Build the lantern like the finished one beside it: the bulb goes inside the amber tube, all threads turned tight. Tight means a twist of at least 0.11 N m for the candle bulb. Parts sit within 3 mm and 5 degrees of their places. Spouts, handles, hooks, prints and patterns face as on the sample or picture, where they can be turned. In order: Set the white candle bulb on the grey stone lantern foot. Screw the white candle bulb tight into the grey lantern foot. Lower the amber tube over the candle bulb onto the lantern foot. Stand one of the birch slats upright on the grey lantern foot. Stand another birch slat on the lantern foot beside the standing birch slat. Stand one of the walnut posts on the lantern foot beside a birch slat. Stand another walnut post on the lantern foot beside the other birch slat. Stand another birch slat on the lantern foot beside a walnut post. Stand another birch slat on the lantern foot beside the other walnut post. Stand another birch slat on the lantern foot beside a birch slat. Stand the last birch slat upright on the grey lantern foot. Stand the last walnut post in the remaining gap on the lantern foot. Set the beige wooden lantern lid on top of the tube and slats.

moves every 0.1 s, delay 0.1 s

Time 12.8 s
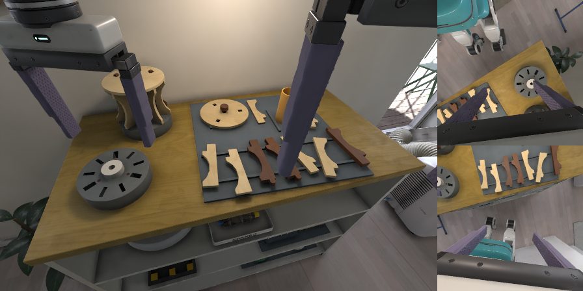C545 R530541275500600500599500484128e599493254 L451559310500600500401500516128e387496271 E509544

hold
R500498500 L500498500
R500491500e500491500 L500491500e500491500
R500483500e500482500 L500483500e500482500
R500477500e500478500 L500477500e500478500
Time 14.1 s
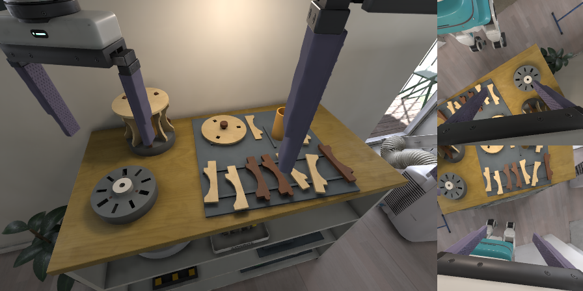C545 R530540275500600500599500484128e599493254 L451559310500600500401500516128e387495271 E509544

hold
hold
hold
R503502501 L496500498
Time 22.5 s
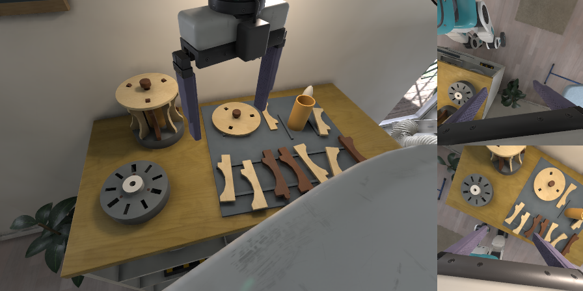C551 R502564312500600500585500553128e575512323 L384565229505600508425509435128e382523152 E468550

L487505498502497497500e500513495
L487506499502498497500e499513498
L488508500502498497500e499512499
L489509502502499498500e498513500
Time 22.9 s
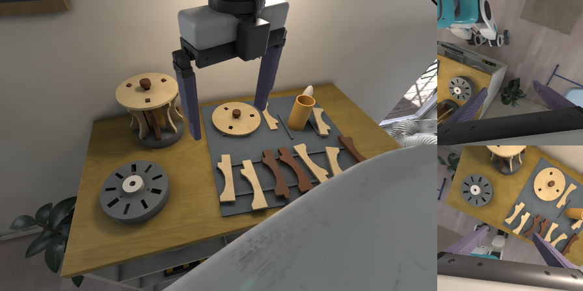C551 R502564312500600500585500553128e575511323 L378568228509599512428515432128e381529151 E468550

L490509503502500498500e496513503
L491509505501501498500e496514505
L492509506501501498500
Re500500499 L492509508501502498500e495511508
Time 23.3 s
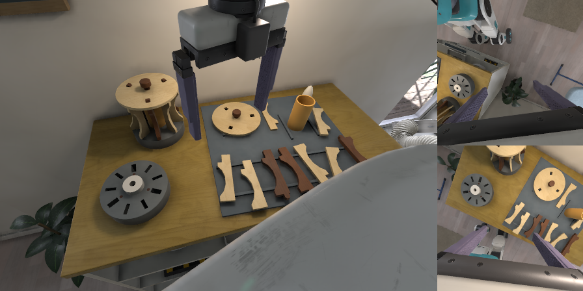C551 R502564312500600500585500553128e575512323 L374572230513598515428519433128e380535153 E468550

L493508509500503499500e493512511
Re500499499 L493507511500503500500e493508513
L494508511499503500500e493505512
Re500499499 L493505511499504501500e494503513
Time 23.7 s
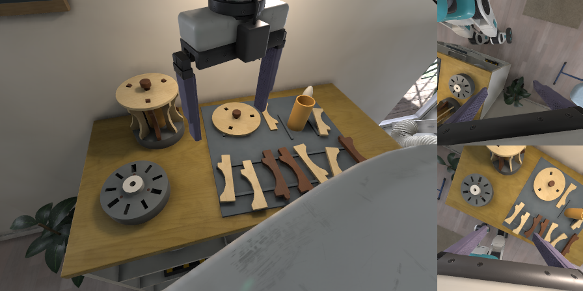C551 R502564312500600500585500553128e575511323 L371575235515598514425520436128e377538158 E468550

L493504510499504501500e494501513
L493502509499504502500e494499512
Re499502501 L493502509498504502500e495496513
L493501509498503503500e494495513
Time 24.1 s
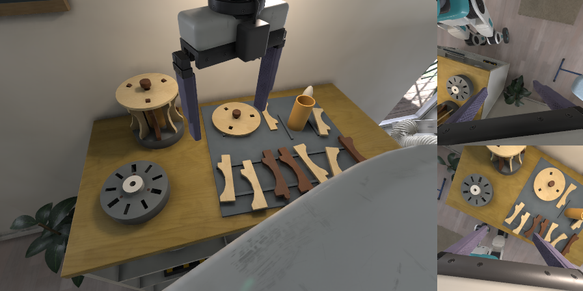C551 R502564312500600500585500553128e575511323 L368577239514599510421517441128e375538164 E468550

Re501501500 L492499508498503504500e496494512
L492498506497503504500e497492511
Re500497499 L492497505497503504500e497492510
Re500503500 L492498504497502504500e497492508
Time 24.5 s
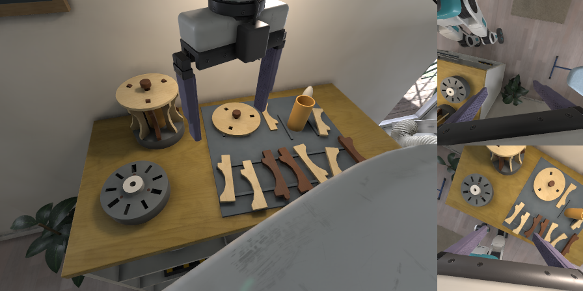C551 R502565312500600500585500553128e575511323 L364577242508599506417510444128e373535169 E468550

L492497503498502503500e499491507
L492496502498502503500e499492506
L493496502498501503500e499493506
L494497501498501503500e499495505
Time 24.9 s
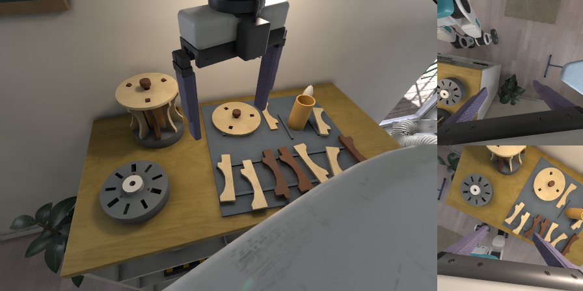C551 R502564312500600500585500553128e575511323 L361574243504600502416504446128e373531172 E468550

L495497501499501503500e500495502
L496498500499501502500e500495502
L497498500499500501500
L498499500
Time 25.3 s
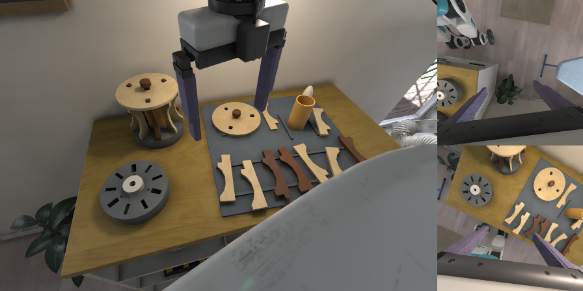C551 R502564312500600500585500553128e575511323 L359573243501600500415501447128e372530173 E468550

L499499500500500501500
hold
L500500500
hold
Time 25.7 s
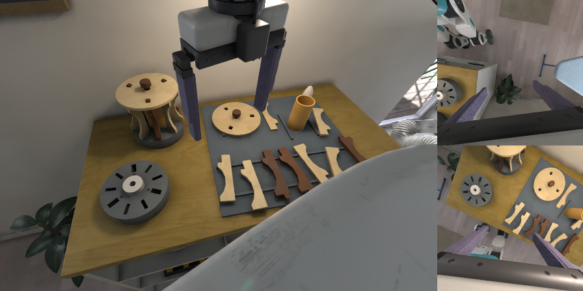C551 R502564312500600500585500553128e575511323 L359573243500600500415500447128e372530173 E468550

R500500500500500500460 L500500500500500500460
R503502504500501500460 L500500500500500500460
R507504508501503500460 L500500500500500500460
R514508516502506499460 L500500500500500500460
R521511524502509498460 L500500500500500500460
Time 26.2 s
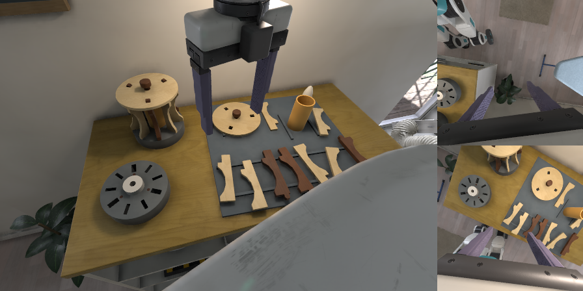C551 R505566316500600501587499549088e578513323 L359573243500600500415500447088e372530173 E468550

R527515531503511498460 L500500500500500500461
R531517536504512499500
R533518538504513499500
R533518538504513498500
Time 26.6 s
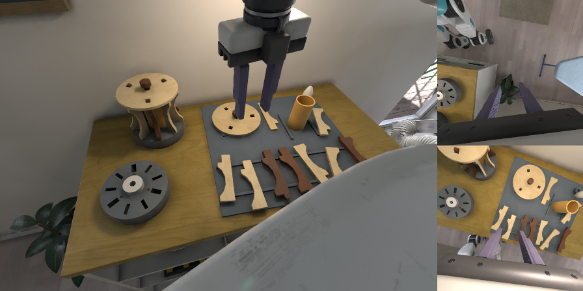C551 R518573331503600505595496532048e589521319 L359573243500600500415500447049e372530173 E468550

R532517537505513498500
R532517537505513498500
R532518538505513499500
R532518538505513499500e515509490
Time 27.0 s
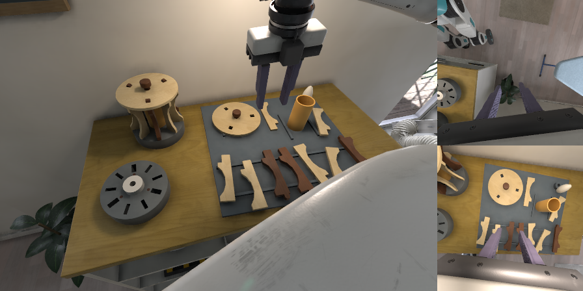C551 R533581348507599511599492512048e597527315 L359573243500600500415500447049e372530173 E468550

R532517537505513499500e512506491
R531516537506513499500e511507492
R532517538506513500500e508507494
R532518538506513500500
